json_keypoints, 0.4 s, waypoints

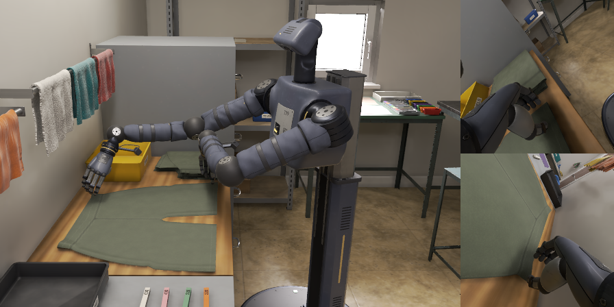R 738 -294 38, 37 -10 -93, 33 94 3, 38, tips 15 20 124, 21 73 125, 4 74 125, -12 74 122, -28 76 109. L 288 -270 37, 0 0 -100, 31 95 0, 38, tips 15 -21 125, 21 -73 125, 4 -73 125, -12 -74 122, -27 -76 109. Base. Camera 777 1340 731, -31 -89 -33, -95 33 1
{"right": {"points": [693.9, -281.6, 149.5, 728.0, -321.2, 37.6, 747.4, -266.4, 39.3], "thumb": [14.8, 20.3, 124.3], "index": [20.6, 72.9, 125.2], "middle": [4.3, 73.8, 125.5], "ring": [-12.1, 73.7, 121.6], "little": [-28.0, 75.9, 109.3]}, "left": {"points": [288.2, -269.8, 156.5, 297.2, -242.2, 36.6, 279.2, -296.9, 36.5], "thumb": [15.0, -20.7, 124.5], "index": [20.9, -73.5, 125.2], "middle": [4.3, -73.2, 125.1], "ring": [-12.2, -74.3, 121.6], "little": [-27.5, -75.6, 109.4]}, "base": [0.0, 0.0, 0.000]}

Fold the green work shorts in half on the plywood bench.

{"right": {"points": [690.7, -280.4, 128.5, 724.8, -320.1, 16.7, 744.2, -265.3, 18.3], "thumb": [14.8, 20.0, 124.4], "index": [20.6, 72.8, 125.2], "ring": [-12.2, 74.4, 121.6], "little": [-27.9, 75.8, 109.3]}, "left": {"points": [289.2, -270.5, 139.0, 298.3, -243.0, 19.1, 280.4, -297.5, 19.0], "thumb": [15.3, -20.8, 124.6], "index": [20.9, -73.5, 125.1], "middle": [4.3, -73.1, 125.1], "ring": [-12.2, -74.1, 121.6], "little": [-27.4, -75.5, 109.4]}}
